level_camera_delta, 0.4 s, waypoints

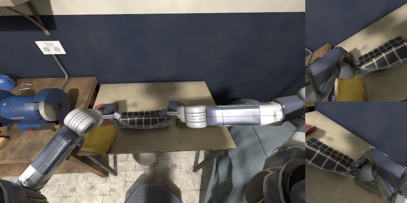R 84 526 343, -17 98 6, -5 -7 100, 0, tips 16 39 125, 25 48 125, 3 48 126, -13 47 121, -28 49 109. L -181 527 326, 17 98 8, 6 7 -100, 0, tips 14 -40 125, 22 -51 126, 2 -47 126, -12 -47 122, -27 -49 110. Base. Head -3 50. Camera 1504, 0 77 64, 100 0 0

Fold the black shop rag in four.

R497533485492502500500t502523491i494488495m501493496r500500500l500501500 L494533490492502500500t503476490i498514494m502507496r500500500l500500500 B500500500 E497500
